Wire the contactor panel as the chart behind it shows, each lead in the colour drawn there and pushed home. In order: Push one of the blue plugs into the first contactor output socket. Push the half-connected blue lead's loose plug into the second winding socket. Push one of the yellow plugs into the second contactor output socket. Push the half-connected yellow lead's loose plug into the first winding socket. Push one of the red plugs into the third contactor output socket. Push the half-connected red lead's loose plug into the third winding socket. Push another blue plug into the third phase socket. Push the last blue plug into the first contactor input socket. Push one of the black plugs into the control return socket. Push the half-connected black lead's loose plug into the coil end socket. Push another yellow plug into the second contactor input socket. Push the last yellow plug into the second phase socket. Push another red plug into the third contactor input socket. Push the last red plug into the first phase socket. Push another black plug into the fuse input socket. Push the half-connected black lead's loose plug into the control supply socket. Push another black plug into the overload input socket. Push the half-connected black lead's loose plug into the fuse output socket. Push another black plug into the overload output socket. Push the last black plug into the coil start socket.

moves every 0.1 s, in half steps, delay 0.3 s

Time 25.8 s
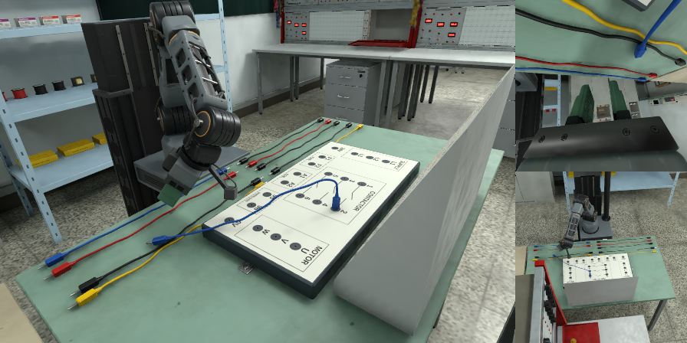C528 R449593398439579506491500400028e450512461

R517516454502500518500
R511514465501500514500
R506512475501500510500
R503506488
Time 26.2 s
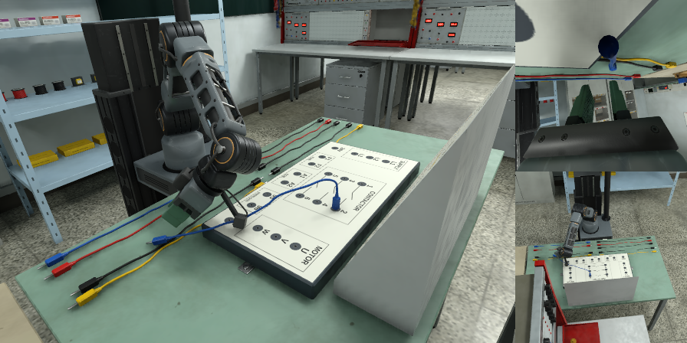C528 R454597385427568506491500400028e457522448

R502504498500498502500
hold
hold
hold
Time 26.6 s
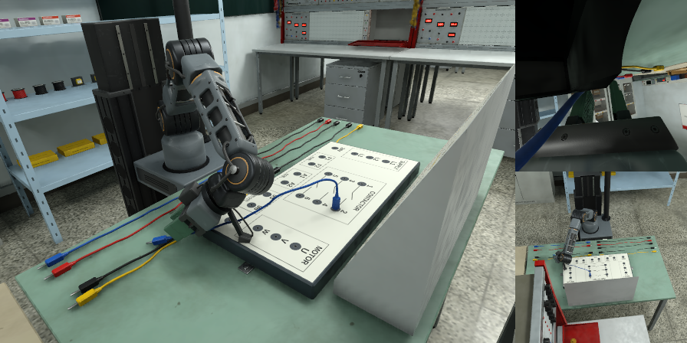C528 R456599379422562508491501400028e461530443

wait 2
R488500501500498496500
R474500503499492492500
R460502504499488488500
R454506505499486486500
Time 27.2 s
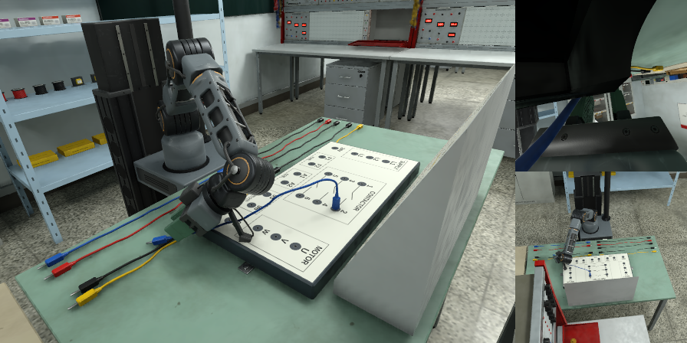C528 R456600379422562507492501400028e461530443

R464516506499488490500
R484524504
R496524500
R498518498
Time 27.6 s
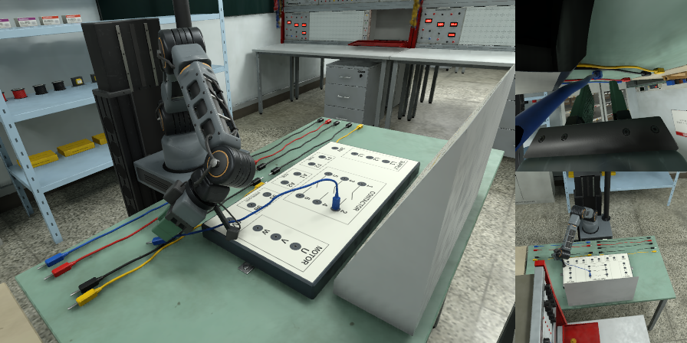C528 R448600380427568500500500400028e455523447

R500510500500500498500
hold
hold
R500500500500500500472
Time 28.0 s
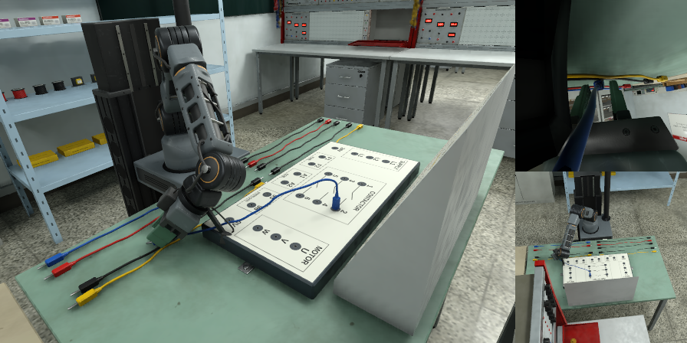C528 R446605380428569498503500400028e455523446

hold
hold
hold
hold
hold
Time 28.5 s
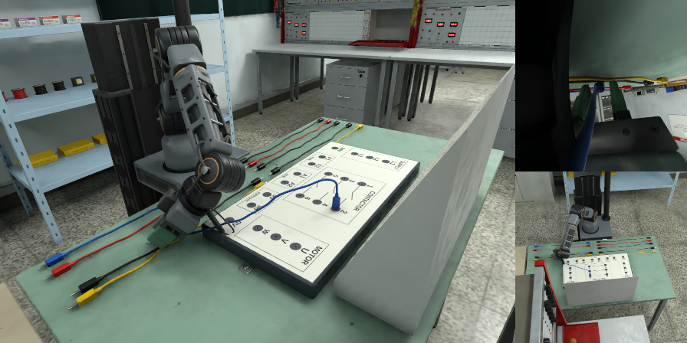C528 R446606380428570498503500400028e454523446

hold
hold
hold
hold
